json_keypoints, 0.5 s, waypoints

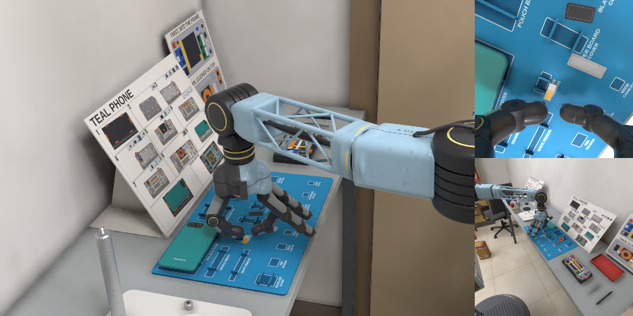R 632 244 22, -3 -1 -100, -95 -32 3, 13, tips 0 -19 158, 30 125 157, 0 17 160, -30 122 159. Camera 318 1273 759, 27 -85 -46, -96 -27 -7
{"arm": {"points": [635.6, 245.1, 142.4, 647.6, 249.5, 22.0, 616.4, 239.0, 23.0], "thumb": [0.0, -19.4, 158.1], "index": [30.3, 124.5, 157.2], "middle": [0.0, 16.9, 159.8], "ring": [-30.3, 122.3, 159.2]}}

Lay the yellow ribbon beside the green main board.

{"arm": {"points": [640.1, 244.5, 130.1, 656.4, 246.8, 10.1, 623.2, 241.2, 10.2], "thumb": [0.0, -19.5, 158.0], "index": [30.3, 123.7, 157.6], "middle": [0.0, 16.6, 160.7], "ring": [-30.3, 124.8, 156.8]}}
